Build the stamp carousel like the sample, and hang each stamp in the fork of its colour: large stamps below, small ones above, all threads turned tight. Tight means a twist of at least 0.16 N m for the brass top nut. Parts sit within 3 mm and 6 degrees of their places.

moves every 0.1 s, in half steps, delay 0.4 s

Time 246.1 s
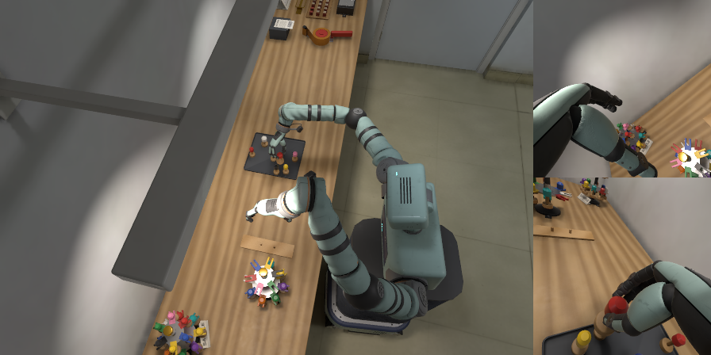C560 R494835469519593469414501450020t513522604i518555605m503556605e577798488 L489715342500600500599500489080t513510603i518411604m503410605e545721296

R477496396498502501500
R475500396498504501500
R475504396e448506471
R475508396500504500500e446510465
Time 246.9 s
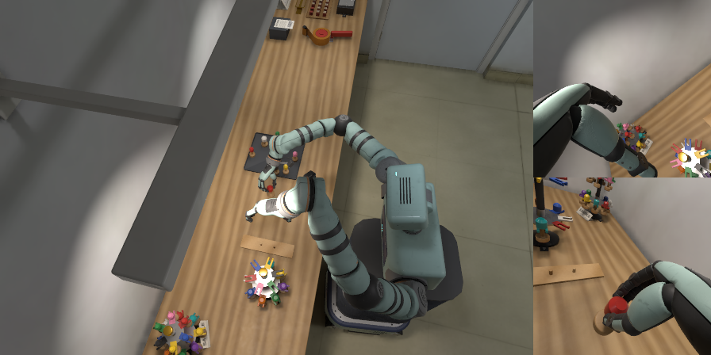C560 R482833421518593467411501454020t513522605i517554605m504556606e560800479 L489715342500600500599500489080t513510603i518411604m503410605e545721296

R478516398498504501500
R476518398
R476518398501504502500
R477520400
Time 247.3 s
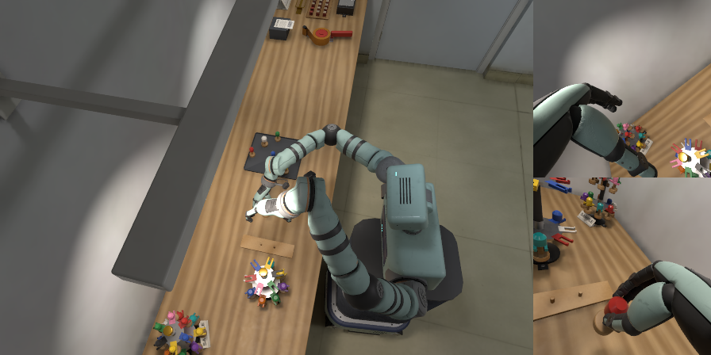C560 R477836401517593467410501456020t513522605i517554605m504556606e550802472 L489715342500600500599500489080t513510603i518411604m503410605e545721296

R477520402
R478520404500502500500
R478520410500504500500
R483516425
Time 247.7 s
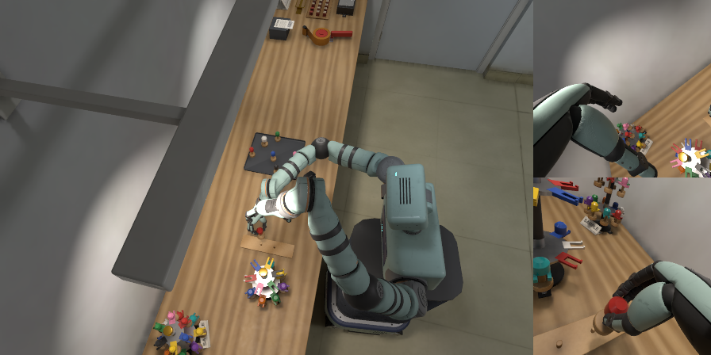C560 R472841379517593466409501458020t513522605i517554605m504556606e539805457 L489715342500600500599500489080t513510603i518411604m503410605e545721296

R488510447
R495504474
R500500494
hold
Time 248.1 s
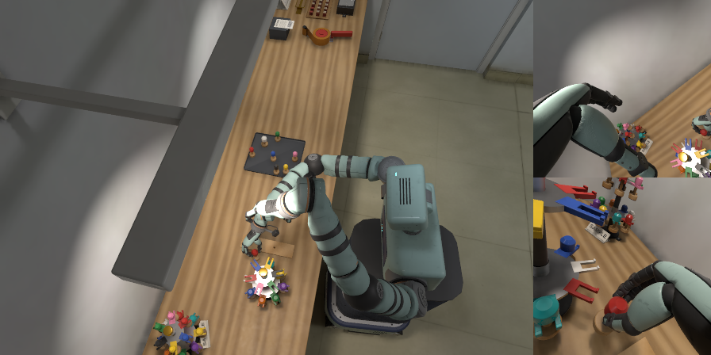C560 R466846356517593466409502459020t513522605i517554605m504556606e530808436 L489715341500600500599500489080t513510603i518411604m503410605e545721296

hold
R503496501
hold
R503496501
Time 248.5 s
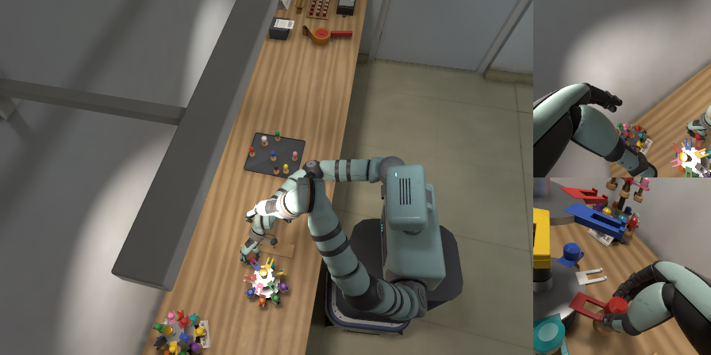C560 R465847352516593466408501460020t513522605i517554605m504556606e529808432 L489715342500600500599500489080t513510603i518411604m503410605e545721296

R501496504
hold
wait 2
R508496493506502504500
R513496487511502509500
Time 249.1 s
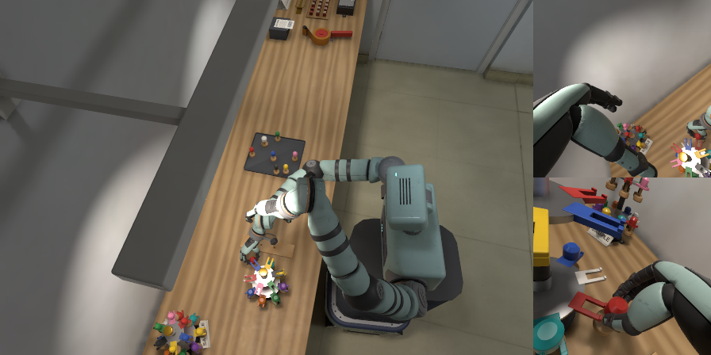C560 R465847353516593466408501460020t513522605i517554605m504556606e529808432 L489715341500600500599500489080t513510603i518411604m503410605e545721296

R513496483510502505500
R516498480
R516496480500502500500
R518496483501506502500
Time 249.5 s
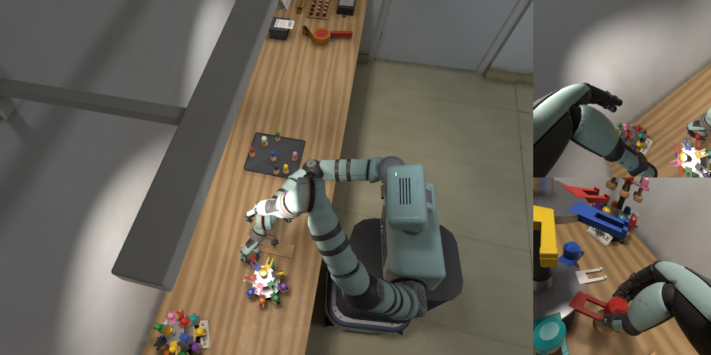C560 R466847352513594470408500461020t513522605i517554605m504556606e529807432 L489715342500600500599500489080t513510603i518411604m503410605e545721296

R520496489501514502500
R520498495500520500500
R522498501499524498500
R522496503500528500500
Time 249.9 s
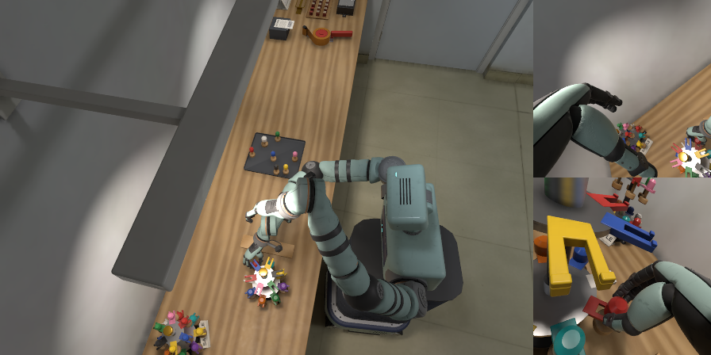C560 R468847348512595471407500462020t513522605i517554605m504556606e528807430 L489715341500600500599500489080t513510603i518411604m503410605e545721296

R523496505500532500500
R523498505500534500500
R522498503500534500500
R522498503500532500500
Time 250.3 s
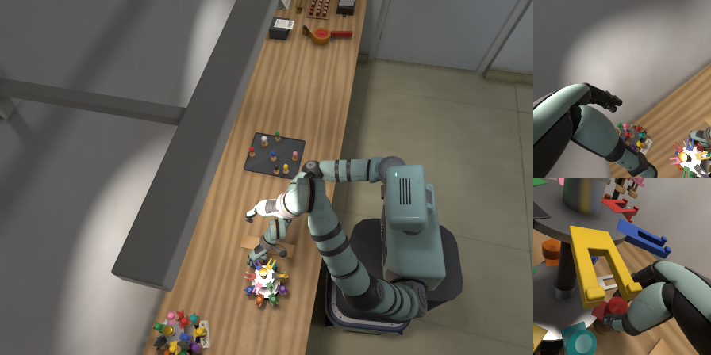C560 R472847347507595470403500478020t513522605i517554605m504556606e529807431 L489715342500600500599500489080t513510603i518411604m503410605e545721296

R522496501500532500500
R523496501500534500500
R523502499500532500500e497500478
R522506497500530500500
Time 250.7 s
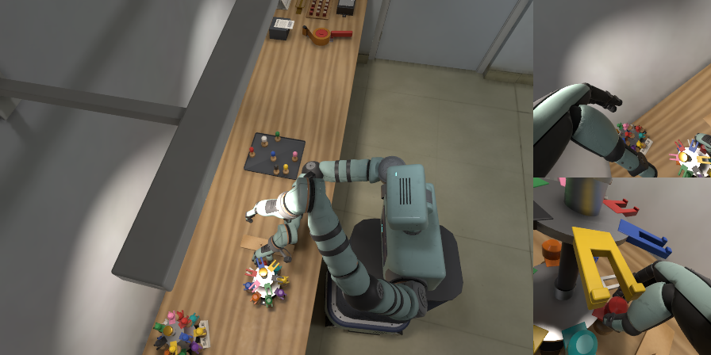C560 R477847348498595469400500506020t513522605i517554605m504556606e529808430 L489715342500600500599500489080t513510603i518411604m503410605e545721296

R516504499500524500500
R512504498500516500500
R508502499500508500500
Rt500511497i500494499m500494498
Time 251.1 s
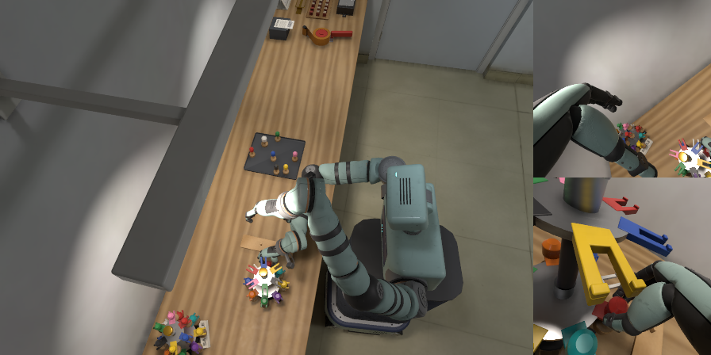C560 R481848348491595470404500527020t513522605i517554605m504556606e529809427 L489715342500600500599500489080t513510603i518411604m503410605e545721296

hold
hold
R502496499500502500500t500506499i500497499m500497499
Rt501500500i500500499m501500500
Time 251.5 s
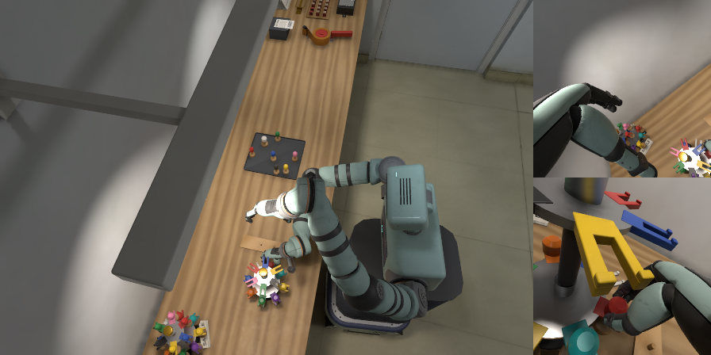C560 R483849348488595471407500537020t513522605i517554605m504556606e529810424 L489715341500600500599500489080t513510603i518411604m503410605e545721296

Rt500499500i500501500m500501500
Rt500499500i500502500m500502500
Rt500498500i500502500m500502500
Rt500497500i500503500m500503500
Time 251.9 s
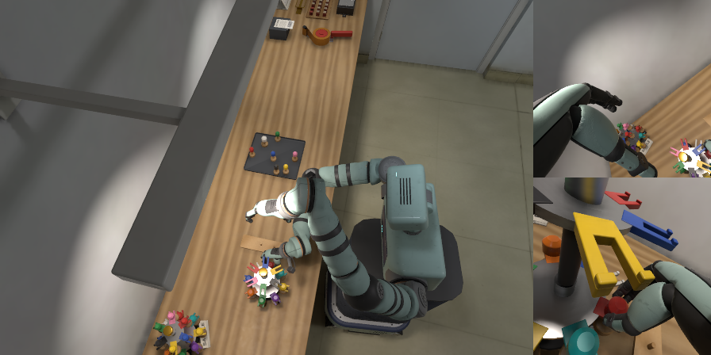C560 R483849347488595471408500538021t512522605i518555606m503556606e529810424 L489715342500600500599500489080t513510603i518411604m503410605e545721296

Rt500494500i500507500m500506500
R501496504
R506486517
R510476537
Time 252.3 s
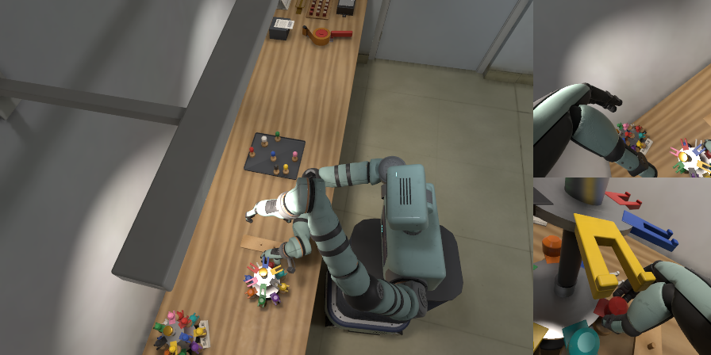C560 R482849347488595471408500538026t513519605i518558605m504559606e528810424 L489715341500600500599500489080t513510603i518411604m503410605e545721296

R510474562
R510478585500504500500
R506484597500506500500
R502490601500506500500
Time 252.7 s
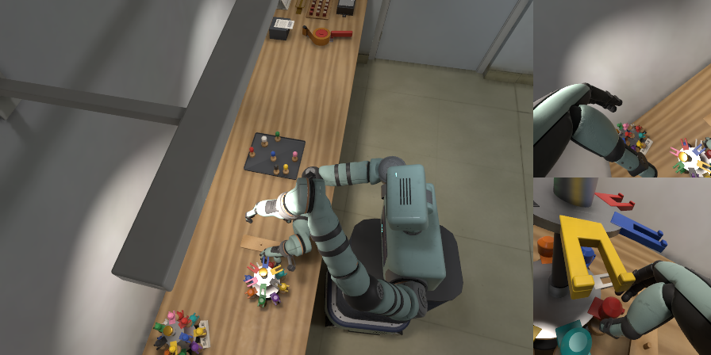C560 R483847350488595471408500538036t513515605i518563605m504564606e529810425 L489715341500600500599500489080t513510603i518411604m503410605e545721296

R501494603500506500500e535488585
R499498604500506500500
R499498602500506500500
R498500600500508500500
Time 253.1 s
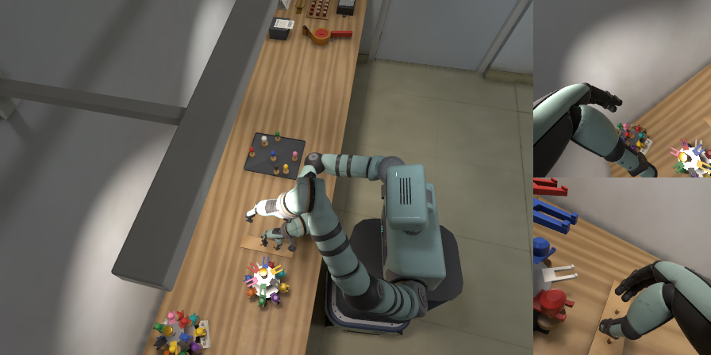C560 R484843372486595471409499541037t513514605i518564605m504564606e534808446 L489715342500600500599500489080t513510603i518411604m503410605e545721296

R498500600500508500500
R499500602500508500500
R498500600498508501500
R498502600498508501500
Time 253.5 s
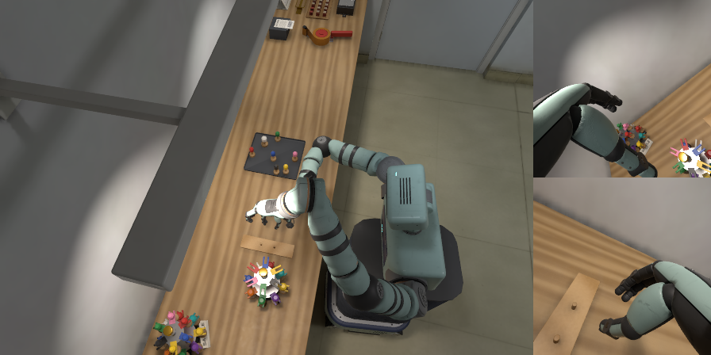C560 R483844392485594471411499545037t513514605i518564605m504564606e541806460 L489715342500600500599500489080t513510603i518411604m503410605e545721296

R498502600500508500500
R496500601500508500500
R496502601500508500500e550474534
R498502600501508502500
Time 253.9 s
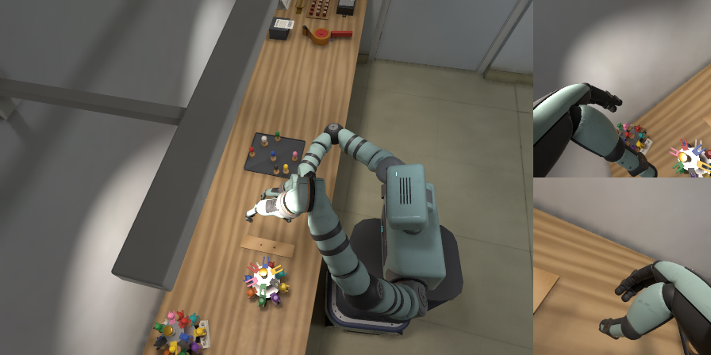C560 R482844414483594470413500550037t513514605i518564605m504564606e554804474 L489715342500600500599500489080t513510603i518411604m503410605e545721296

R498502600501508502500
R498502600500508500500
R495502599498508501500
R495502599499508503500
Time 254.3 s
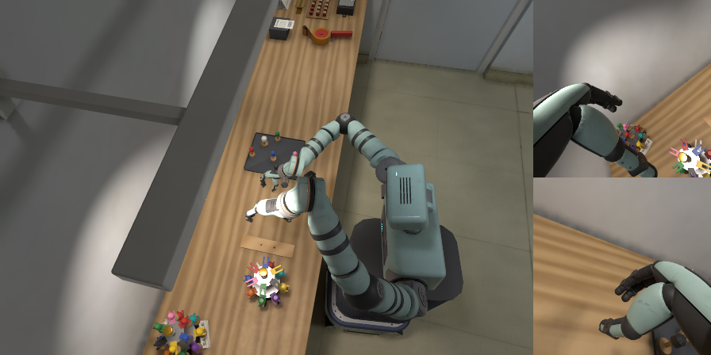C560 R481845440481594471417500556037t513514605i518564605m504564606e569797485 L489715342500600500599500489080t513510603i518411604m503410605e545721296

R498502600501508502500
R498502600500508500500
R497502598500508500500
R497502598501508502500
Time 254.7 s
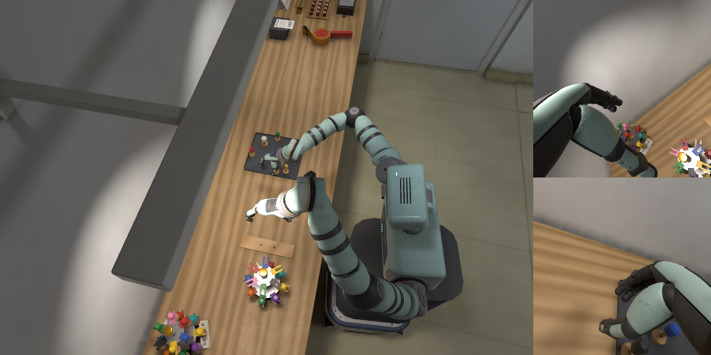C560 R480847460479593471420500560037t513514605i518564605m504564606e575794488 L489715342500600500599500489080t513510603i518411604m503410605e545721296

R498502600501508502500
R497502598500508500500
R496502594500506500500
R496502588501506502500
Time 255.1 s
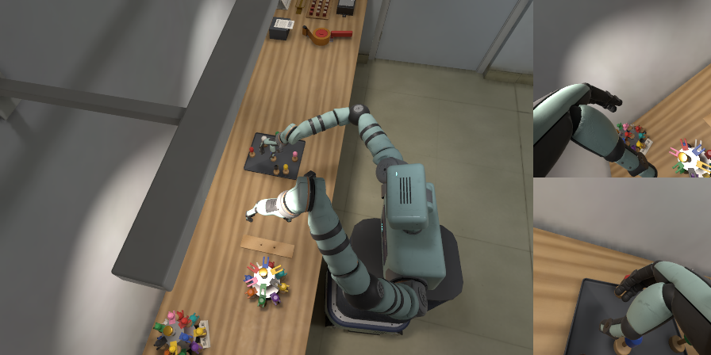C560 R479848482477593472423501564037t513514605i518564605m504564606e579793489 L489715342500600500599500489080t513510603i518411604m503410605e545721296

R498500570
R500500551
R500498525502502499500
hold
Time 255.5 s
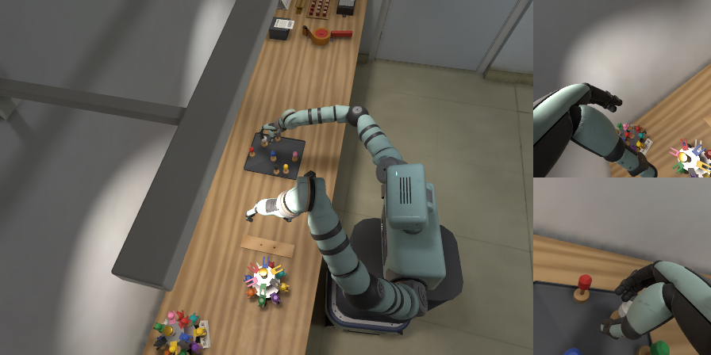C560 R477849507475593472427501568037t513514605i518564605m504564606e578795489 L489715342500600500599500489080t513510603i518411604m503410605e545721296

R501496497
hold
R501498497
R495516491
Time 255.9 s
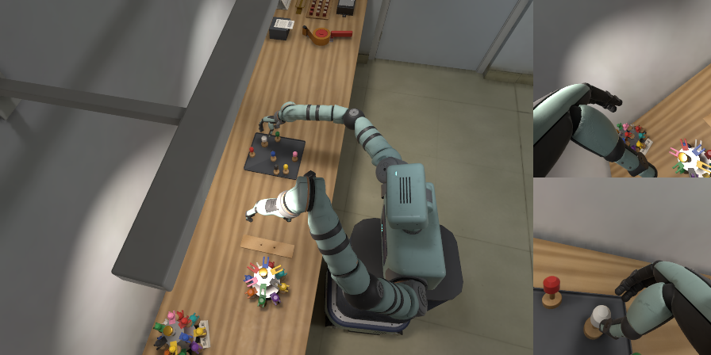C560 R477850514475593473428501569037t513514605i518564605m504564606e575797488 L489715342500600500599500489080t513510603i518411604m503410605e545721296

R489536485501500502500e480518490
R492542488
R498534494
R503518497
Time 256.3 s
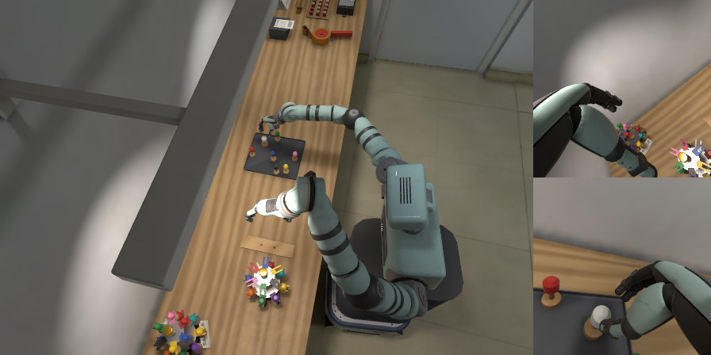C560 R477851514475593473428500569037t513514605i518564605m504564606e575798487 L489715342500600500599500489080t513510603i518411604m503410605e545721296

R503502497
hold
hold
hold
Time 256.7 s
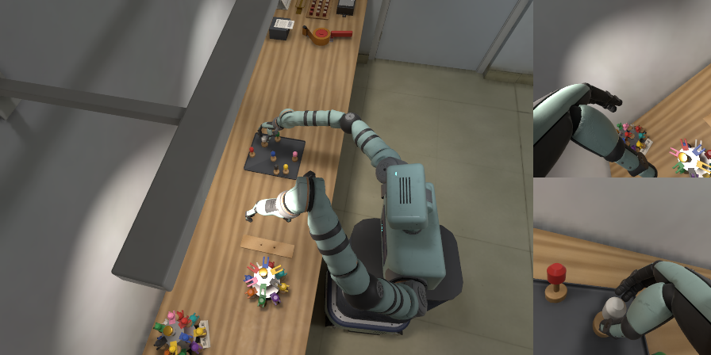C560 R475860512474593473428500569037t513514605i518564605m504564606e572802486 L489715342500600500599500489080t513510603i518411604m503410605e545721296

hold
hold
R503494495
hold
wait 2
